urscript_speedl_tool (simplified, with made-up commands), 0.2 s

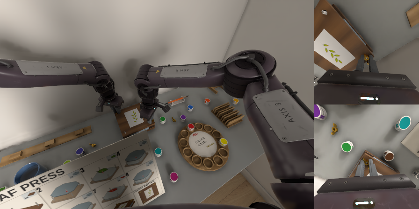R -34 529 372, 0 100 0, -42 0 -91, 13. L -228 528 432, 3 99 10, -96 0 27, 13. Base. Camera 600, 0 74 68, 100 0 0

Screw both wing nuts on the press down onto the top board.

right: speedl(in_tool([-0.001, -0.002, 0.001, 0.00, 0.00, 1.90]), a=5)
right: rq_move(158)
left: speedl(in_tool([-0.005, -0.004, 0.001, 0.11, 0.36, 1.87]), a=5)
left: rq_move(158)
set_base([0.000, 0.000, 0.00])
